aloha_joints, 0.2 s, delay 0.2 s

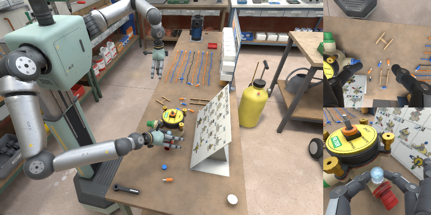R joints 23 40 -46 97 -32 -8 130, 575 -53 110, 46 72 -51, 85 -53 1, 20, tips 0 -19 144, 23 90 139, 0 18 146, -23 91 138. L joints 112 58 -110 120 -83 9 60, 454 301 285, 0 0 -100, -1 100 0, 57, tips 0 38 145, 23 -103 129, 0 -36 147, -23 -103 129. Torso joints 819. Base. Camera 725 -681 857, -21 73 -65, 97 23 -5
[1.961, 1.019, -1.925, 2.086, -1.454, 0.159, 1.047, 0.45, 0.000, 0.038, 0.145, 0.023, -0.103, 0.129, 0.000, -0.036, 0.147, -0.023, -0.103, 0.129, 0.404, 0.696, -0.799, 1.689, -0.550, -0.138, 2.262, 0.16, 0.000, -0.019, 0.144, 0.023, 0.090, 0.139, 0.000, 0.018, 0.146, -0.023, 0.091, 0.138, 0.819, 0.000, 0.000, 0.000]

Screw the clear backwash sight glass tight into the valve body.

[1.960, 1.016, -1.926, 2.084, -1.454, 0.158, 1.047, 0.45, 0.000, 0.038, 0.145, 0.023, -0.103, 0.129, 0.000, -0.036, 0.147, -0.023, -0.102, 0.130, 0.264, 0.659, -0.755, 1.807, -0.348, -0.371, 2.276, 0.14, 0.000, -0.020, 0.144, 0.023, 0.091, 0.138, 0.000, 0.018, 0.145, -0.023, 0.092, 0.137, 0.819, 0.000, 0.000, 0.000]
